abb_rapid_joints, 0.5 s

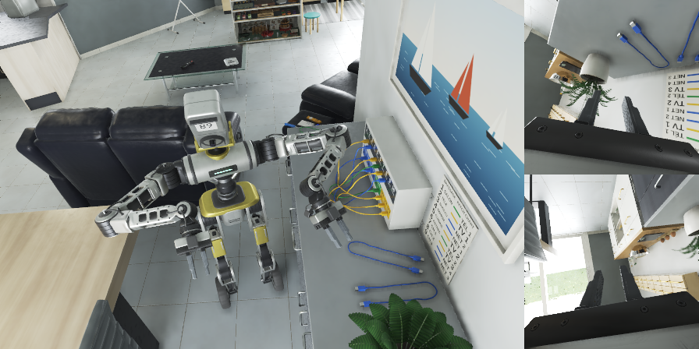R joints 98 48 -82 121 43 -82 75, 536 -161 1203, 87 0 -49, 0 100 0, 30. L joints 123 58 -115 111 55 -69 79, 566 312 1188, 78 24 -58, -31 95 -3, 38. Torso joints 473. Base. Camera 1159 -44 2114, -73 14 -67, 28 96 -10
T_ROB_R: MoveAbsJ [97.8,47.8,-82.2,121.5,43.4,-81.6,74.6], vmax, fine, tool0;
T_ROB_R: g_MoveTo 29.7;
T_ROB_L: MoveAbsJ [123.1,58.2,-114.6,110.6,54.8,-68.9,78.8], vmax, fine, tool0;
T_ROB_L: g_MoveTo 37.7;
Set_torso [473.1];
Set_base [0.0,0.0,0.0];

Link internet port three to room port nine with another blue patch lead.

T_ROB_R: MoveAbsJ [97.8,47.8,-82.3,121.4,43.4,-81.6,74.6], vmax, fine, tool0;
T_ROB_L: MoveAbsJ [120.6,60.5,-115.6,91.9,59.2,-68.9,70.9], vmax, fine, tool0;
